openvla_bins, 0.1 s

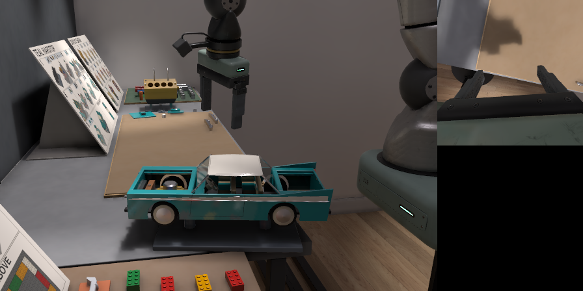R 4 -66 815, -3 88 46, -58 -40 71, 97. Base. Camera 323, 0 -95 -30

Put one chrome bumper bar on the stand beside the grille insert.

126 125 151 133 113 121 224 128 128 128
